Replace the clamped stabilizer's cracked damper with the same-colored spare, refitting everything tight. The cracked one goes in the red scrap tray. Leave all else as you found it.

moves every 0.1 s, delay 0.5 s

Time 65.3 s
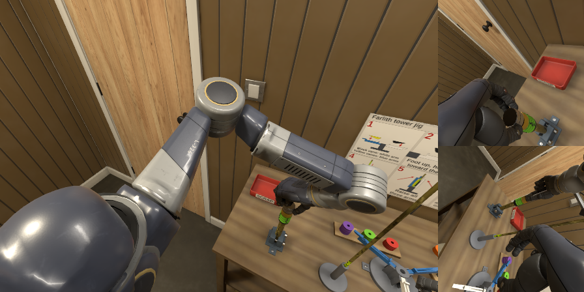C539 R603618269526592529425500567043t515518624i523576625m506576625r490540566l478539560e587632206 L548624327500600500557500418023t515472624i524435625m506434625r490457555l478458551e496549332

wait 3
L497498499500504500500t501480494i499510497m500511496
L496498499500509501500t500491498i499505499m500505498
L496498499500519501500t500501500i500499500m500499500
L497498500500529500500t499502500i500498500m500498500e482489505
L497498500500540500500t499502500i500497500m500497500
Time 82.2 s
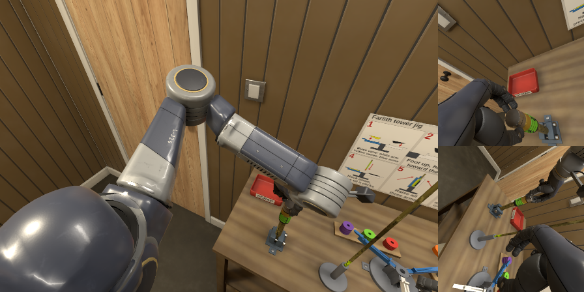C539 R603618269526592529425500567043t515518624i523576625m506576625r490540566l478539560e587632206 L548623328500600501494501400031t516477624i524431625m506431626r490457556l478459551e483544336

L500499499499536500500r500500502
L500499500500534500500l501500502
L500500500500532499500r500500502
L500500500500532499500
L499500500500534499500r500501501l500500501e499530504
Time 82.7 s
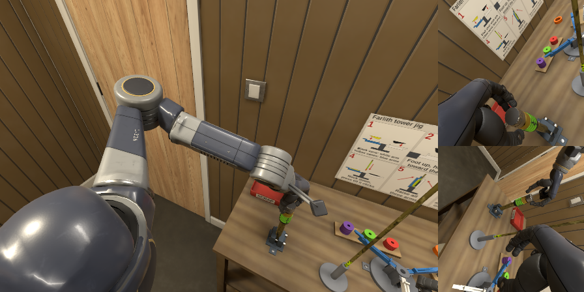C539 R603618269526592529425500567043t515518624i523576625m506576625r490540566l478539560e588632206 L548623327500600500418500443037t515480624i524427625m506427625r490459562l478460556e455550340

L498500499500537500500r500501501
L499500498501539500500l500501501
L500501498501544500500e526527504
Re504502501 L500500499500549500500
L500500499500551500500e548508503
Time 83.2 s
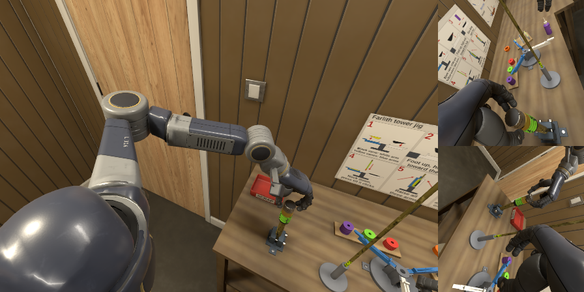C539 R603618269526592529425500567043t515518624i523576625m506576625r490540566l478539560e588632206 L548623328500600500400500503037t515480624i524427625m506427625r490459565l479460558e446558340

L500500499501552500500
L499499499501552500500e555495496
L498500498500549500500
L499499499500532500500
L499499500501512500500
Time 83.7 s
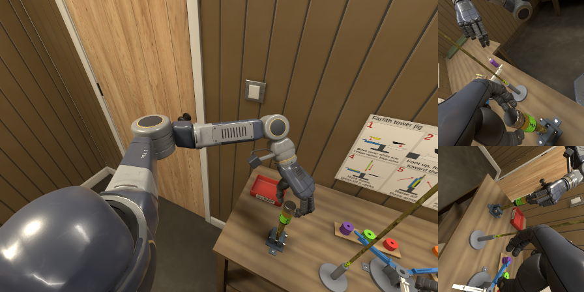C539 R603618269526592529425500567043t515518624i523576625m506576625r490540566l478539560e587631206 L548623327500600499440501580037t515480624i524427625m506427625r490460566l478461560e457573342

hold
hold
hold
L499500499
Lt500494500i500505500m500504500
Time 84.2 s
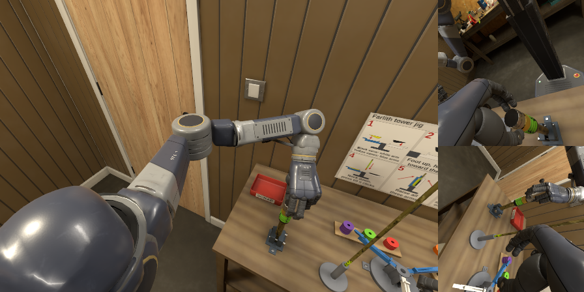C539 R603617269526592529425500567043t515518624i523576625m506576625r490540566l478539560e588631206 L548622327500600499513501599037t515480624i524427625m506427625r490460566l478461560e481572341

hold
Li500505500m500504500
Lt500498500i500505500m500504500
Lt500501500i500505500m500504500
Li500502500m500501500
